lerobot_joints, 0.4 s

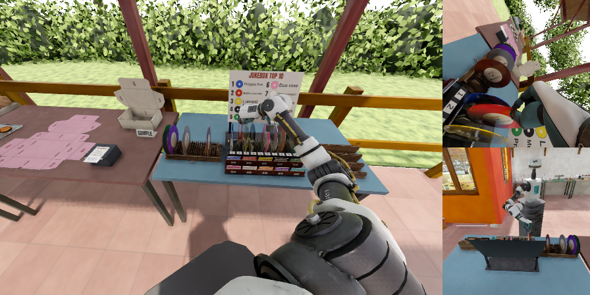R joints 24 57 93 76 -62 -56, 557 -478 235, 46 -17 -87, 63 76 18, 0, tips 15 41 123, 17 52 125, 6 45 63, -10 43 56, -22 41 51. Torso joints 355. Base. Head -32 43. Camera 77 -49 680, 60 -38 -70, -52 -85 1
{"j1.pos": 23.5, "j2.pos": 56.6, "j3.pos": 92.9, "j4.pos": 76.0, "j5.pos": -62.0, "j6.pos": -55.8, "grip.pos": 0, "thumb_x.pos": 15.1, "thumb_y.pos": 41.4, "thumb_z.pos": 123.4, "index_x.pos": 17.3, "index_y.pos": 51.8, "index_z.pos": 124.9, "middle_x.pos": 6.4, "middle_y.pos": 45.1, "middle_z.pos": 62.7, "ring_x.pos": -9.9, "ring_y.pos": 43.3, "ring_z.pos": 55.6, "little_x.pos": -21.7, "little_y.pos": 41.4, "little_z.pos": 50.9, "t1.pos": 355.4, "forward.pos": 0.0, "left.pos": 0.0, "turn_left.pos": 0.0, "pan.pos": -31.5, "tilt.pos": 43.0}

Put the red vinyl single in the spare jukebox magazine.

{"j1.pos": 22.4, "j2.pos": 54.6, "j3.pos": 91.2, "j4.pos": 75.1, "j5.pos": -60.6, "j6.pos": -58.0, "grip.pos": 0, "thumb_x.pos": 20.6, "thumb_y.pos": 66.5, "thumb_z.pos": 111.4, "index_x.pos": 21.3, "index_y.pos": 27.3, "index_z.pos": 111.2, "middle_x.pos": 6.5, "middle_y.pos": 44.9, "middle_z.pos": 63.1, "ring_x.pos": -9.9, "ring_y.pos": 42.8, "ring_z.pos": 55.8, "little_x.pos": -21.1, "little_y.pos": 41.0, "little_z.pos": 51.3, "t1.pos": 355.4, "forward.pos": 0.2, "left.pos": 0.1, "turn_left.pos": 0.0, "pan.pos": -31.5, "tilt.pos": 43.0}
